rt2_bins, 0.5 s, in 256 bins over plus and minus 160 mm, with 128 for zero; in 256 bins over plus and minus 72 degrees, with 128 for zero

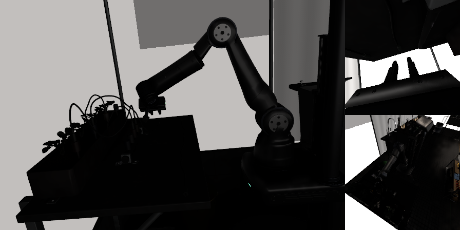R 521 -217 68, 0 -81 -58, 100 0 1, 27. Base. Camera 379 865 348, 6 -96 -27, -99 -3 -11

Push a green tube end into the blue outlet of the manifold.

0 128 126 123 128 129 128 193 128 128 128
